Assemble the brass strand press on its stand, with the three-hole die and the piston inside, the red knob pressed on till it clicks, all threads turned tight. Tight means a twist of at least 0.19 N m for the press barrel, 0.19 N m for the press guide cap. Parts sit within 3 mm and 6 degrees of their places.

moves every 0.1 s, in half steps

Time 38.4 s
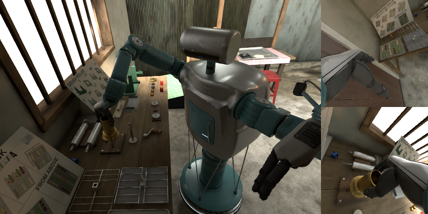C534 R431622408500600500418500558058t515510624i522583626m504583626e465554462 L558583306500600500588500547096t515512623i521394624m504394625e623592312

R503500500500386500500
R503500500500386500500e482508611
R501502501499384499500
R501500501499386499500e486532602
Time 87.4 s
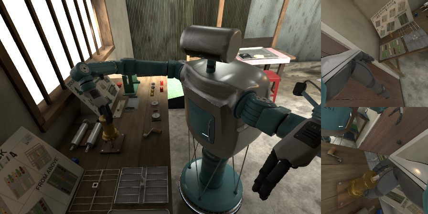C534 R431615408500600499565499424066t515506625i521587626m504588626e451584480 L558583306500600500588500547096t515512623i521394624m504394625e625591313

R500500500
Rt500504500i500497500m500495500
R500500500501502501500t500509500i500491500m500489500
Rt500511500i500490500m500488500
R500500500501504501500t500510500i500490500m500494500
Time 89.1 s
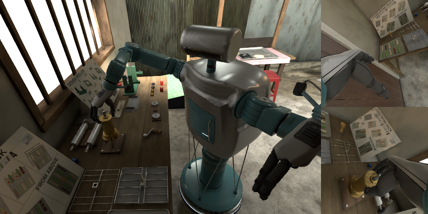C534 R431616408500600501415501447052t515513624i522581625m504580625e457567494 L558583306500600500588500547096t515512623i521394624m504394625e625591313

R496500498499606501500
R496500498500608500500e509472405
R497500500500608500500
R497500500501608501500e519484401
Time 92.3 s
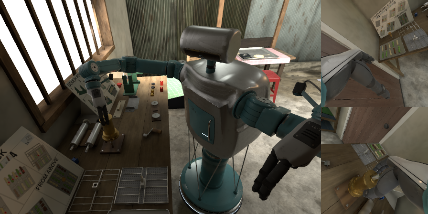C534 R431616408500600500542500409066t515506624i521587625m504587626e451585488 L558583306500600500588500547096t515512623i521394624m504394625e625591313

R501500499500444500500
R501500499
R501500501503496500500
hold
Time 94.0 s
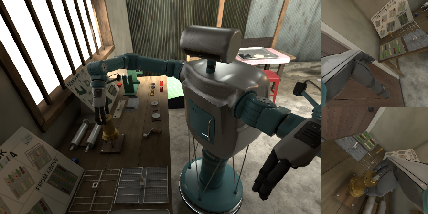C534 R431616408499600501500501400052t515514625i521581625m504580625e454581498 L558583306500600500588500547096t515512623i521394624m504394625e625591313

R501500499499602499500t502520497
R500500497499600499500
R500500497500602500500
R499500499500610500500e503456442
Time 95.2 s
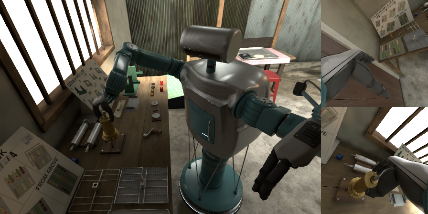C534 R431616407500600500413500550052t511512624i522579626m504580625e459562467 L558583306500600500588500547096t515512623i521394624m504394625e625591313

R499500501500546500500e526470455
R499498501500536500500t510522497i498488498m499494499
R499498499501524499500
R499500499501518499500t512522497
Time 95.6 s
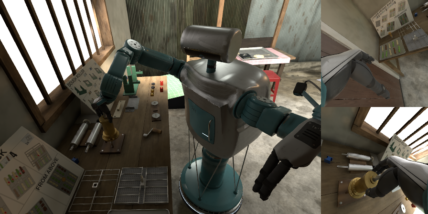C534 R431616407500600500428500570052t510512624i522579625m504580625e463559461 L558583306500600500588500547096t515512623i521394624m504394625e625591313

R500498500500518500500
R500500500500500500500
hold
hold
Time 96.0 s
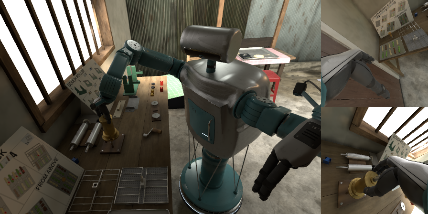C534 R431616407499600500429500571052t517513625i521579625m503580625e463559460 L558583306500600500588500547096t515512623i521394624m504394625e625591313

hold
hold
R500500500500506500500t503522497
R500500500500510500500
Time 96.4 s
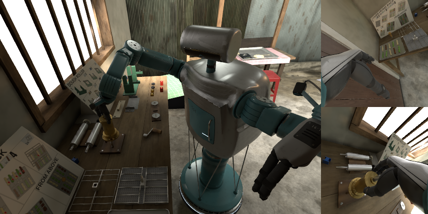C534 R431616407500600500431500572052t516513624i521579625m503580625e463560460 L558583306500600500588500547096t515512623i521394624m504394625e625591313

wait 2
Rt504516498i499491499m500495499
R501498501t501505500i499497500m500498500
Rt500499500i500501500m500501500
Rt500499500i500501500m500501500
Rt500499500i500502500m500502500
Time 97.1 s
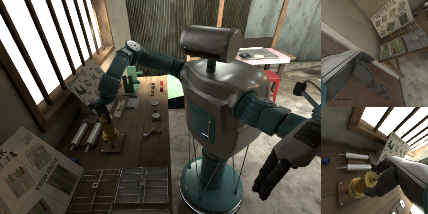C534 R431616407500600500432500574056t515510625i522581626m504582626e463560460 L558583306500600500588500547096t515512623i521394624m504394625e625591313

Rt500498500i500502500m500502500
Rt500495500i500506500m500505500
hold
Rt500497500
R500494500i499501500
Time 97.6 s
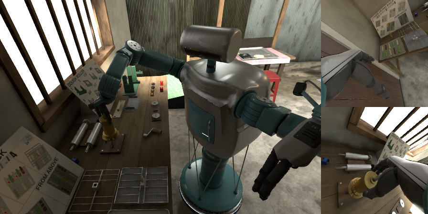C534 R431616407500600500433500574065t515506625i522587626m503586626e463560459 L558583306500600500588500547096t515512623i521394624m504394625e625591313

R499474501
R497450508500498500500e511474506
R489434529500494500500t500501500e521452530
R482432556500490500500e516450554
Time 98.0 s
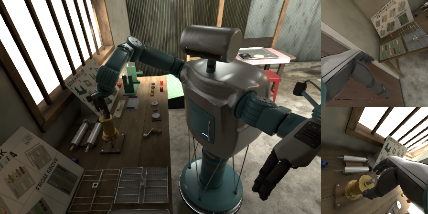C534 R430607410500600500431500572066t515506625i521587626m503587626e465554462 L558583306500600500588500547096t515512623i521394624m504394625e625591313

R473454581500488500500e501470585
R465480600500488500500e492488602
R462500608501486499500
R462508608501486499500
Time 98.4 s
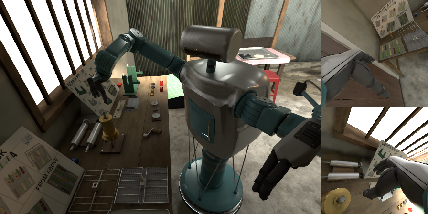C534 R423601430500600500424500566066t515506625i521587626m503587626e465550483 L558583306500600500588500547096t515512623i521394624m504394625e625591313

R464512607500486500500
R464512607500488500500
R465512608500488500500
R465512608500488500500
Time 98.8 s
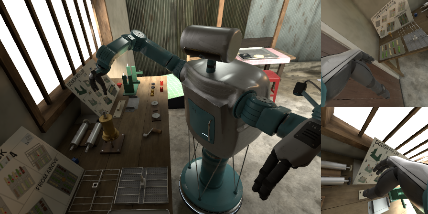C534 R415603452500600500418500558066t515506625i521587626m503587626e465557505 L558583306500600500588500547096t515512623i521394624m504394625e625591313

R468512608500486500500
R472512610500486500500e521562591
R475514613501488501500e525566584
R478514613503488500500e531564576
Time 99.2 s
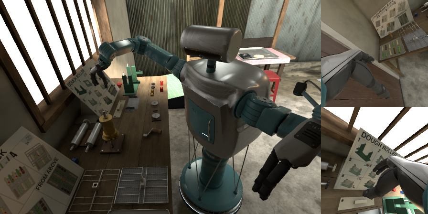C534 R409606476500600500413500550066t515506625i521587626m503587626e470569525 L558583306500600500588500547096t515512623i521394624m504394625e625591313

R482512611501486499500e537566570
R485512611500486500500
R489512613500488500500
R492512613500488500500
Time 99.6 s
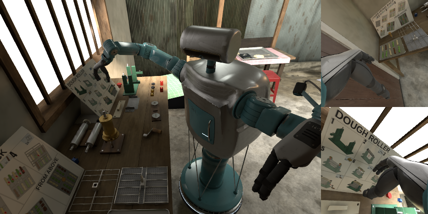C534 R405609500501600500409501541066t515506625i521587626m503587626e478583539 L558583306500600500588500547096t515512623i521394624m504394625e625591313

R496512614501486501500
R499514615501486501500
R503514613500486500500
R506514613500488500500
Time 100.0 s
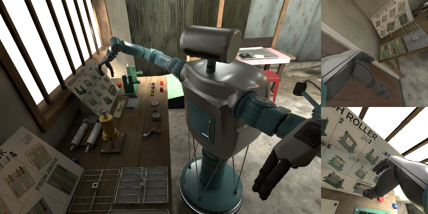C534 R405611521500600500405500532066t515506625i521587626m503587626e487594547 L558583306500600500588500547096t515512623i521394624m504394625e625591313

R509514613503488500500e536530521
R509514613503486500500
R510514612501486499500
R509522611500488500500
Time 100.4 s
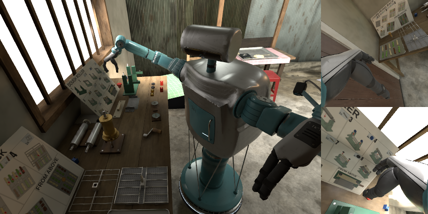C534 R407614548501600500402501522066t515506625i521587626m503587626e494599550 L558583306500600500588500547096t515512623i521394624m504394625e625590313

R508538601501486501500
R508558589501486501500
R506576564503488500500
R503586538503490500500
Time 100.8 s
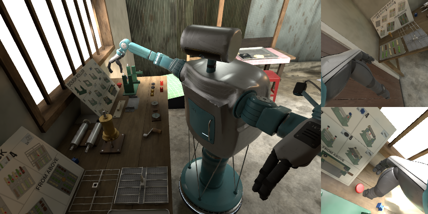C534 R408626567500600500401500512066t515506625i521587626m503587626e497603551 L558583306500600500588500547096t515512623i521394624m504394625e625590313

R501582518500490500500e517528500
R501572507500492500500
R500556500500494500500
R501542499
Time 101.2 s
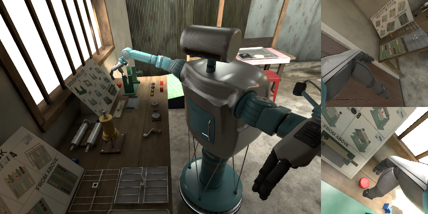C534 R408641569501600500400501506066t515506625i521587626m503587626e500607552 L558583306500600500588500547096t515512623i521394624m504394625e625591313

R500522500
hold
hold
hold
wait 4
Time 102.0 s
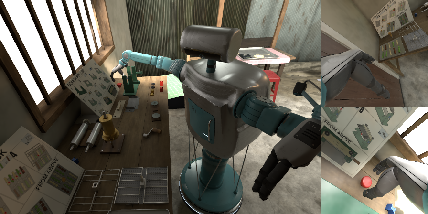C534 R408644569501600500400501506066t515506625i521587626m503587626e500608552 L558583306500600500588500547096t515512623i521394624m504394625e625591313

R499506499t500502500i500498500m501497500
R497512497t500504500i500496500m501495500
R497516497499498501500t500504500i500496500m500495500
R499516499t500504500i500496500m500495500
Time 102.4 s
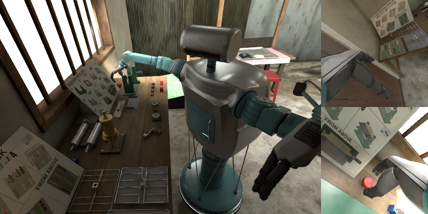C534 R408646569500600500400500505058t515510625i521583626m504582626e500608552 L558583306500600500588500547096t515512623i521394624m504394625e625591313

R500518500t500504500i500496500m500495500
R499518499t500504500i500495500m500495500
R499518499t500504500i500495500m500494500
R500516500t500504500i500495500m500494500
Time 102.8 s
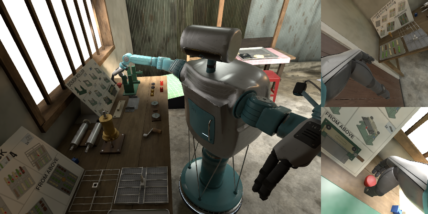C534 R408650569500600500400500505047t516514625i521577626m504575626e501608552 L558583306500600500588500547096t515512623i521394624m504394625e625591313

R500514500501500501500t500504500i500494500m500494500
R501512499t500504500i500494500m500494500
Rt500505500i500494500m500494500
Rt500505500i500494500m500494500
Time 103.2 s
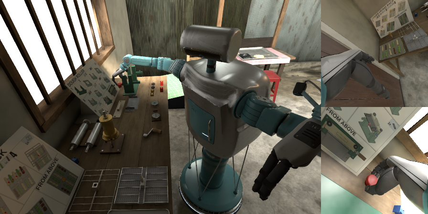C534 R408652569499600500400499505035t516519625i521570626m504568626e501609552 L558583306500600500588500547096t515512623i521394624m504394625e625591313

Rt499500500i500494500m500499500
Ri500494500
Rt500513497i500493498m500495498
Rt502527494i500487496m500491497
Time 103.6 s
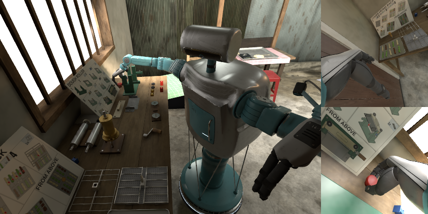C534 R408652569500600500400499505032t515519624i521567626m504567625e501609552 L558583306500600500588500547096t515512623i521394624m504394625e625591313

Rt503527493i500487495
Ri499486495m500490497
R499496501
R500478500
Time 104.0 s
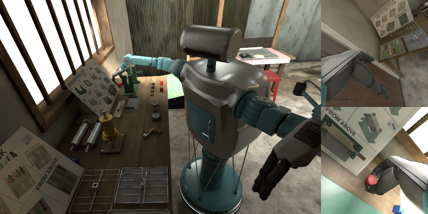C534 R408651569500600500400500505031t516521624i521567625m503567626e501609552 L558583306500600500588500547096t515512623i521394624m504394625e625591313

R499454499500498500500i500485496
R499428493500494500500
R498410483500492500500e483484497
R497408462500490500500t501526493i499484495m501490496
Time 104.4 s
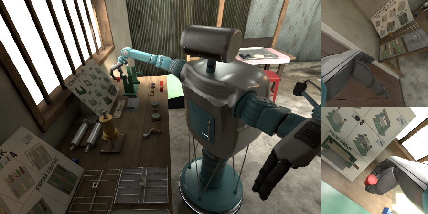C534 R407636566499600500400499501031t516521624i522567626m503567626e499606552 L558583306500600500588500547096t515512623i521394624m504394625e625591313

R496416440500488500500t502529492i499482494m501489496
R495434419500486497500t502532490i498480493m501487495
R494454404500488497500t502531490m501488495
R492468394500488500500t502532490i499480493
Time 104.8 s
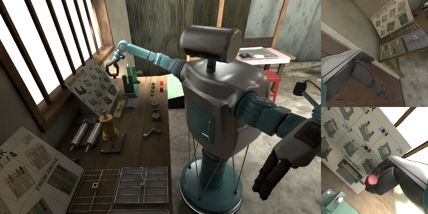C534 R406623548500600501400500492030t516521624i520567625m504567626e496602551 L558583306500600500588500547096t515512623i521394624m504394625e625591313

R492474394499488501500t502533489i500479492m501487495
R492476394499488499500
R494476392499488499500
R495478391500486500500
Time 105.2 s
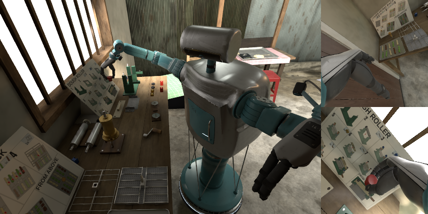C534 R405618525500600501402500483030t516521624i522566625m504566626e493598550 L558583306500600500588500547096t515512623i521394624m504394625e625591313

R497476392499486501500
R500478392497488500500
R502476393499488499500
R508478393500486500500
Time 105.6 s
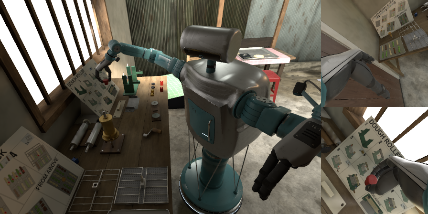C534 R405613502500600501404500473030t516521625i522566625m504566626e486592546 L558583306500600500588500547096t515512623i521394624m504394625e625591313

R509478394500486500500
R512476394500488500500t503531491i499482494m500488496e467462471
R517476393500488500500t503534489i499480493m500487495e468456470 Le499500501
R521476394499488501500t503531490i498481493m501488495
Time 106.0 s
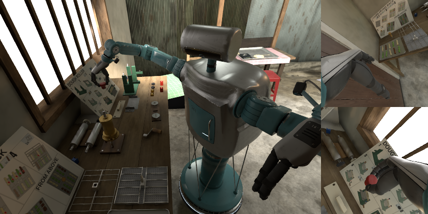C534 R408609482500600501406500466030t516521625i522566625m504566626e479584540 L558583306500600500588500547096t515512623i521394624m504394625e625590313

R522478396497488500500t503532489
R525478396499488499500t503534489i499480493m501487495
R528478396500488500500
R531480396500488500500t502527492i499484495m500490496e471454450
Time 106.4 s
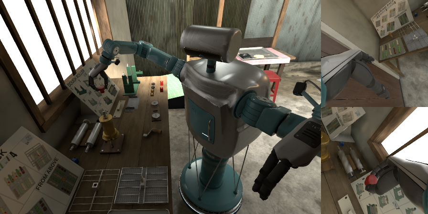C534 R414604457500600501410500457030t516521625i522566625m504566626e471576531 L558583306500600500588500547096t515512623i521394624m504394625e625591313

R533478396499486499500t502528492
R535476398499486501500t502526492
R536478399499488501500t502525493i500485495
R536480399500488500500e479460434
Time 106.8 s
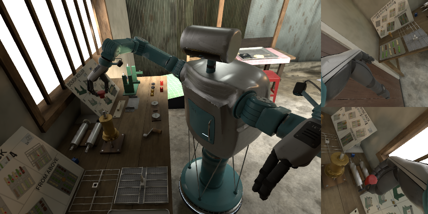C534 R422599436499600501414500448031t516521624i521567625m504566625e466567518 L558583306500600500588500547096t515512623i521394624m504394625e625591313

R535480400499488499500t501528492i500483495e482460429
R533480405499488499500t501525494i499485496m501491497e485466429
R532484412500488500500e489472433
R529492423499490501500t501525493i499485495e491480442
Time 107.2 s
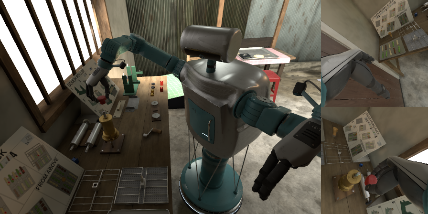C534 R429595416500600501419500441031t516521625i521567626m504566626e462560503 L558583306500600500588500547096t515512623i521394624m504394625e625591313

R523498437499492501500e495484452
R515508455e495494466
R509516472
R505514487500498500500
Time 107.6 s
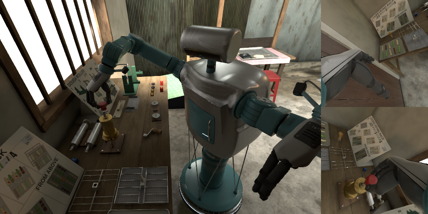C534 R432597407499600500421500439031t516521625i521567625m504566626e461558495 L558583306500600500588500547096t515512623i521394624m504394625e625591313

hold
hold
hold
R497502500501500499500
R493504498506502497500
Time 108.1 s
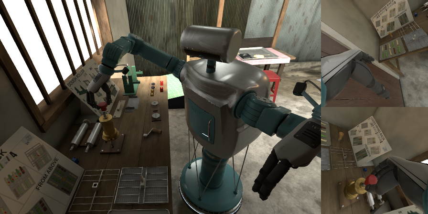C534 R432598407500600501421500438031t516521625i521567625m504566626e461558494 L558583306500600500588500547096t515512623i521394624m504394625e625591313

R492506497507502496500
R494506497
R499506499
R500508500
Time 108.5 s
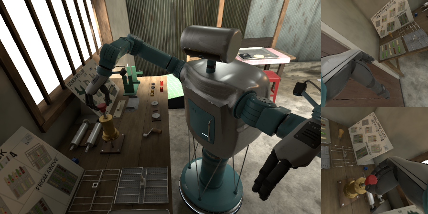C534 R431599407502600504421504439031t516521625i521567625m504566626e461558492 L558583306500600500588500547096t515512623i521394624m504394625e625591313

R500510500
R500512500t500525493
R500512500
R501510501
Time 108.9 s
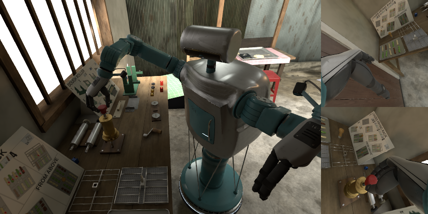C534 R431601407501600504421504439031t516521625i521567625m504566626e460559492 L558583306500600500588500547096t515512623i521394624m504394625e625591313

R501510501
R500512500
R500512500
R500512500m501490496
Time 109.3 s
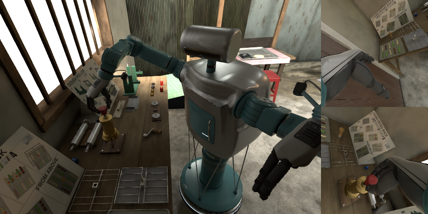C534 R431603407501600504421503439031t515520625i521566625m504566626e460560493 L558583306500600500588500547096t515512623i521394624m504394625e625591313

R500516500t501529492i499483495m501489496
R500520500t502533490i499481494m501488496
R499524501t502535488i499480493m500488495
R499528501
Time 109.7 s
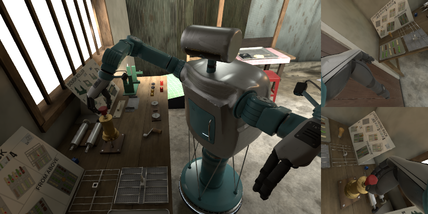C534 R431603407501600503421502439031t515520625i520566625m504566625e459560493 L559583306500600500588500547096t515512623i521394624m504394625e625591313

R499532501t503534489m500488496
R499536501i500480493
R497502500501500499500
hold
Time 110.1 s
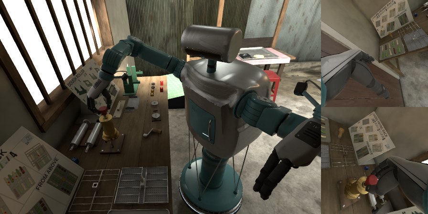C534 R431603406501600503421502439030t515520624i521565625m503566625e459561493 L559583306500600500588500547096t515512623i521394624m504394625e625591313

hold
R501504501
hold
R500506500501500499500
R501504501t502527493i500485495m501491497
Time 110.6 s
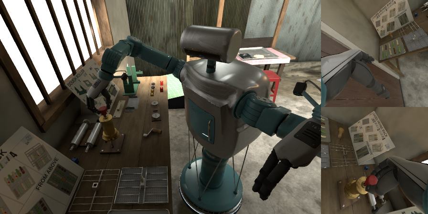C534 R431603406501600503421502439030t515520624i521565625m503565625e459561493 L558583306500600500588500547096t515512623i521394624m504394625e625591313

R501504501503500497500t501509499i500495499m500497499
Rt500499500i500501500m500501500
Rt500499500
Rt500499500i500502500m500502500
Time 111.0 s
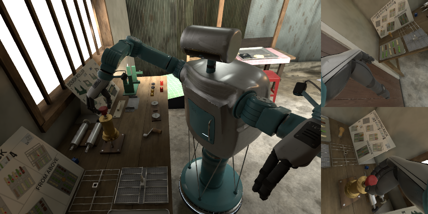C534 R431603407502600504421504439034t515517625i521566625m503566625e459561492 L558583306500600500588500547096t515512623i521394624m504394625e625591313

R499502501t500499500i500502500m500502500
Rt500496499i500507500m500508500
R500500500t500494499i500512500m500512500
R501492501t500497500i500509500m501509500
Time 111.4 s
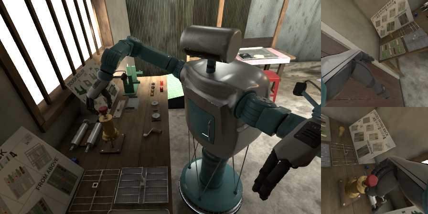C534 R431604407502600504421504439046t515514624i521574625m503575625e459561492 L558583306500600500588500547096t515512623i521394624m504394625e625591313

R503472503t500501500i500504500m501504500
R511452509
R526440522499500501500t500502500
R542438538497500503500e523474539
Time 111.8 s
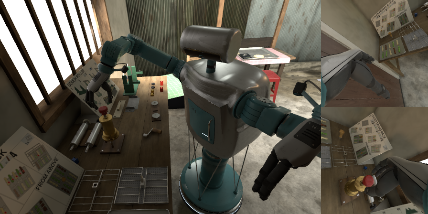C534 R434595409501600504421504439049t515514624i521578625m504579625e461558494 L558583306500600500588500547096t515512623i521394624m504394625e625591313

R554444551496500501500t500501500e526478553
R560454554496500501500e526486556
R556466549e523492550
R547474543499500499500
